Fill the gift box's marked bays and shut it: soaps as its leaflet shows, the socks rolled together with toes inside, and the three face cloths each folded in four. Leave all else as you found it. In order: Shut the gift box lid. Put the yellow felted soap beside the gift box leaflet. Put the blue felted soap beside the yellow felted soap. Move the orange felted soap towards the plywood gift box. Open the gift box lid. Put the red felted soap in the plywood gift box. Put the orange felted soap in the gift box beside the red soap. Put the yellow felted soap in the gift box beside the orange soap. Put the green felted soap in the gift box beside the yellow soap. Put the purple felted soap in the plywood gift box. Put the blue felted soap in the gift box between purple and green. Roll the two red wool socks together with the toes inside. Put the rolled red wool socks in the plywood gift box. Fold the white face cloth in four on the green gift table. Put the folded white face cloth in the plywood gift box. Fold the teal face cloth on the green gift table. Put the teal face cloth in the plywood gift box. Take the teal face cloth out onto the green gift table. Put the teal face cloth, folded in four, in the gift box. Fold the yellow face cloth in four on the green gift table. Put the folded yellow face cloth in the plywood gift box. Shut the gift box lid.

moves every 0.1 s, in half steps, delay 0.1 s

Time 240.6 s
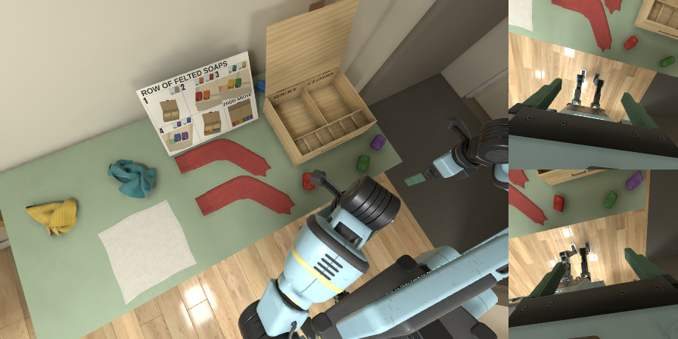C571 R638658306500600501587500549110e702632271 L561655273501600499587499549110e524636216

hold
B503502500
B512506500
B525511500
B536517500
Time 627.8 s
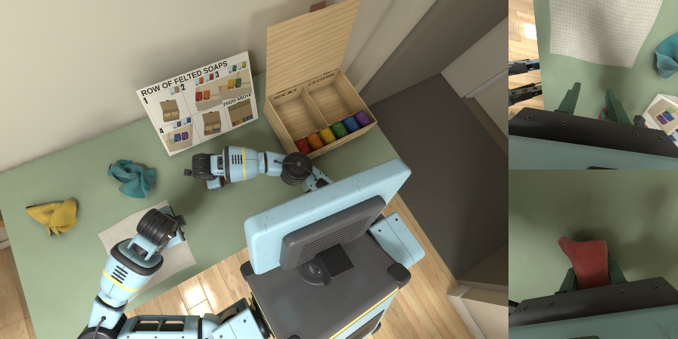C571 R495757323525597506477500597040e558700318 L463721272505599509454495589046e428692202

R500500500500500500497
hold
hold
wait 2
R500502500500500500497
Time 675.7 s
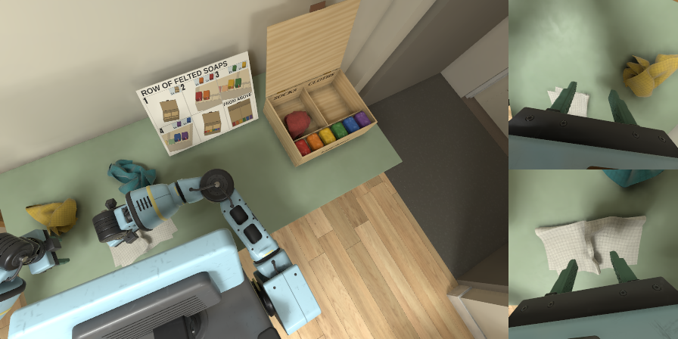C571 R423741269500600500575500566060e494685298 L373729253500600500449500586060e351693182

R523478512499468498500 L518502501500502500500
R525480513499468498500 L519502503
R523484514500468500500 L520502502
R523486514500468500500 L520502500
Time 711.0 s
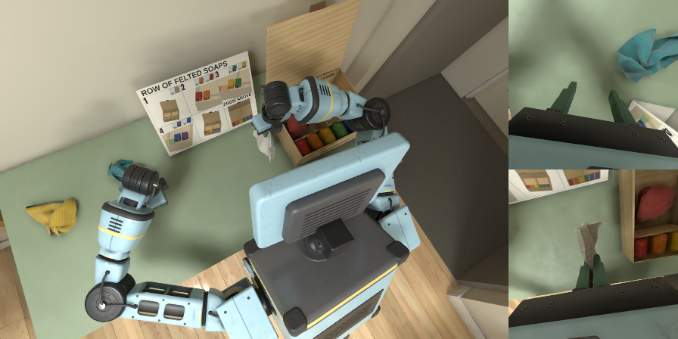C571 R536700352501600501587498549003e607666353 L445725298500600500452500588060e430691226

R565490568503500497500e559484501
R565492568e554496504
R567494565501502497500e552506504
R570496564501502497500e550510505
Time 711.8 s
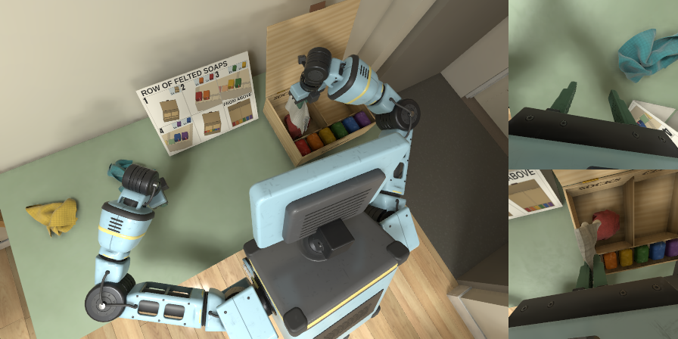C571 R567697380505600503587494549003e632666354 L445725298500600500452500588060e430691226

R576500557503502497500
R577500554503502497500
R577502554502500495500
R577500554502500495500
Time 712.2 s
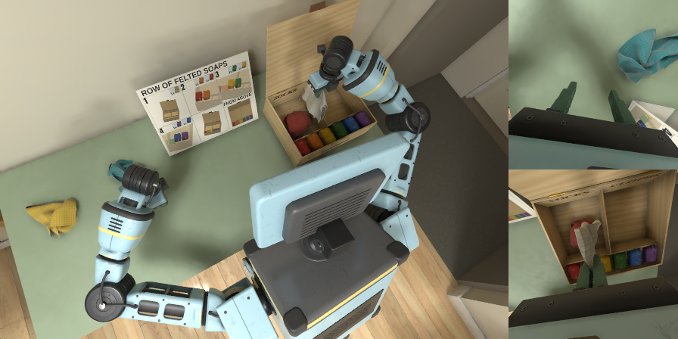C571 R584697392508600504587491548003e642668353 L445725298500600500452500588060e430691226

R577500554503500497500e530504494
R575502555503500497500e526502494
R576502557503502497500e521502493
R576502557502502495500
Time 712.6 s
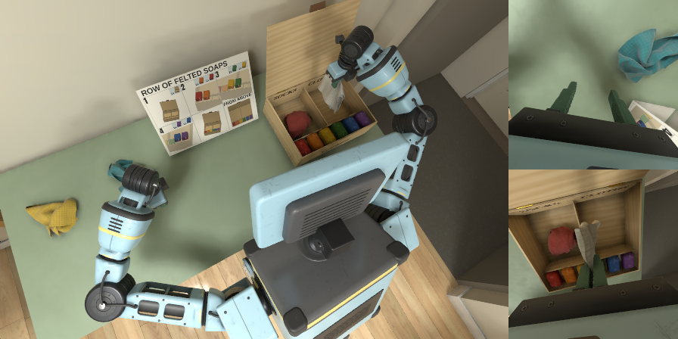C571 R601697404510599505587488548003e648670352 L445725298500600500452500588060e430691226

R575508555504500494500
R573516556506500493500
R573526556505500491500
R569532551503500492500
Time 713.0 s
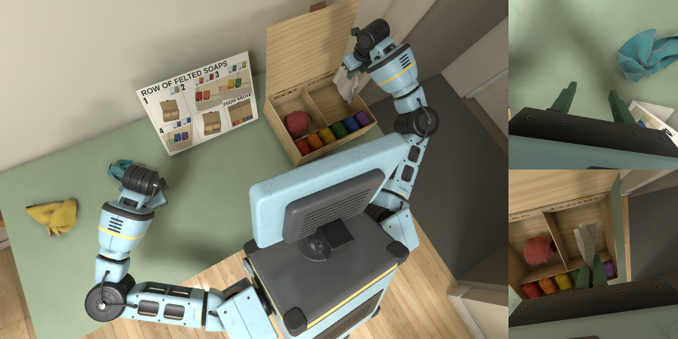C571 R616699415514599507587485547003e651671352 L445725298500600500452500588060e430691226

R552528541504500494500
R535520527
R516508513
R504502505502500499500
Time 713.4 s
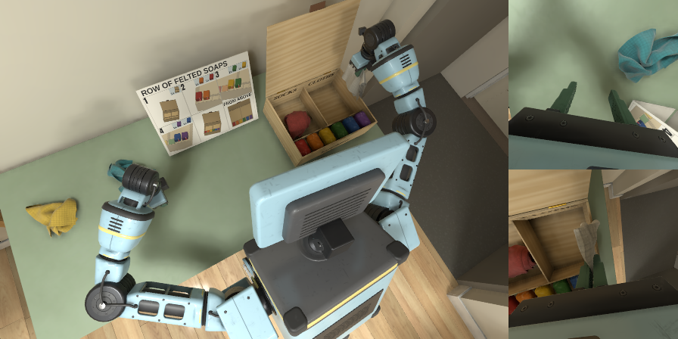C571 R629705424518598509586480546003e651674352 L445725298500600500452500588060e430691226

hold
hold
hold
hold
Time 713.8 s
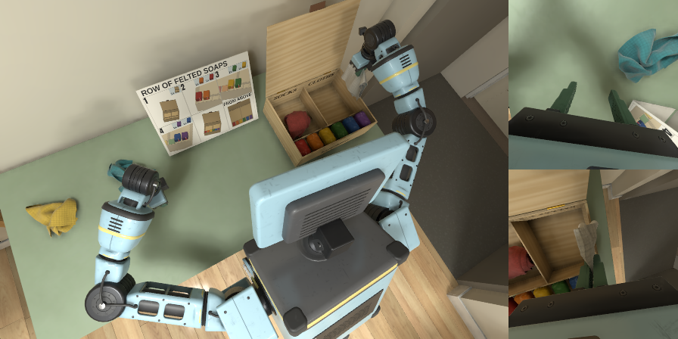C571 R629705424518598510586479546003e651675352 L445725298500600500452500588060e430691226

hold
hold
hold
R502512499e507500497
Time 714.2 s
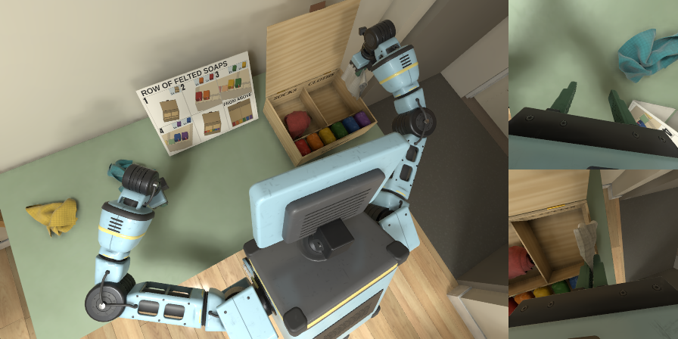C571 R629705424518598510586480546003e651675352 L445725298500600500452500588060e430691226

R503524501501500497500e508504499
R505534502e511514500
R503544503501500497500e513518499
R503546501
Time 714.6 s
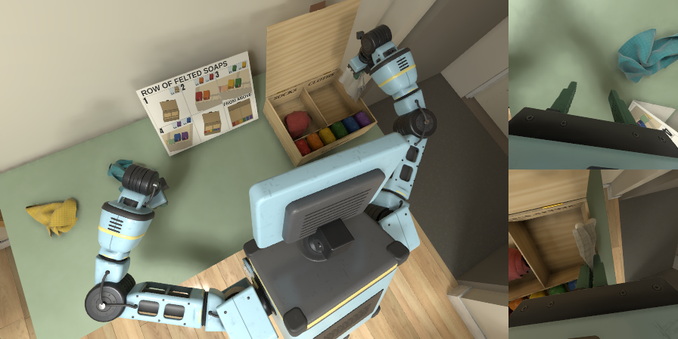C571 R630711424519598510586478546003e653676352 L445725298500600500452500588060e430691226

R502544499501500497500
R503546501
R501546502501502497500
R499546498503500497500
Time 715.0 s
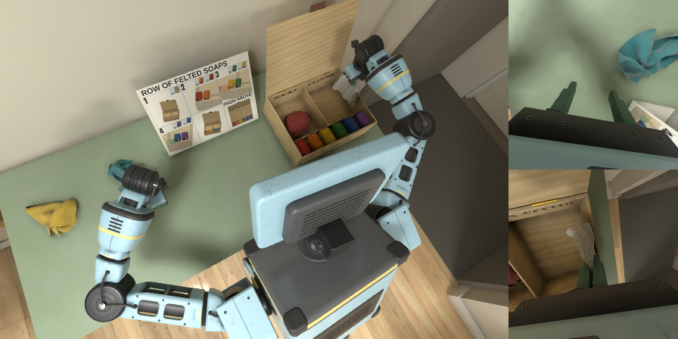C571 R630722425521597511586476546003e655680352 L445725298500600500452500588060e430691226

R497544497
R491540493501500497500
R483538490503500497500
R477534488503500497500e502506499
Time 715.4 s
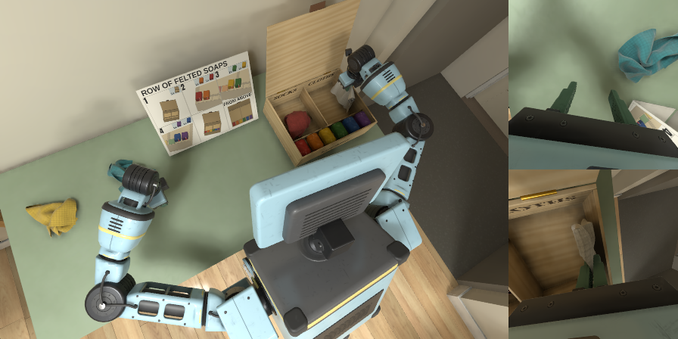C571 R629731424523596512585474545003e657684352 L445725298500600500452500588060e430691226

R472532486501500497500e496504502
R469528483e494504502
R469528483501500497500
R469526483
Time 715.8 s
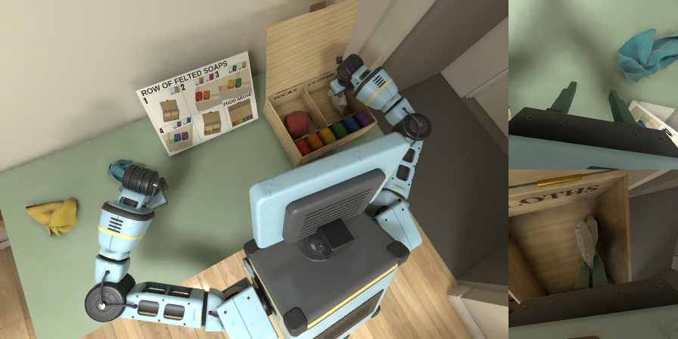C571 R623737421525596513585472545003e656686353 L445725298500600500452500588060e430691226

R469528483
R471530482
R471530482
R469528483
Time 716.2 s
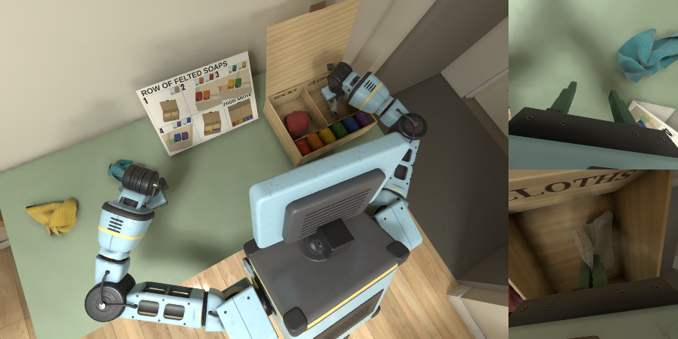C571 R615745417526596514584471545003e655688353 L445725298500600500452500588060e430691226

R470528485
R477522488
R485516491
R494508496
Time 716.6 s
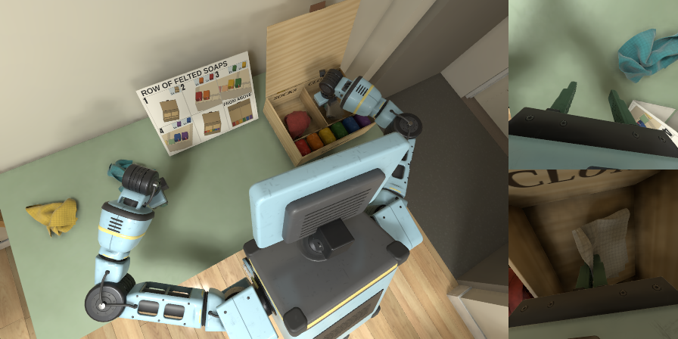C571 R610750414526596514585471545003e652690355 L445725298500600500452500588060e430691226

hold
R500500500
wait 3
R495502498499500503525
R490502496498500505500
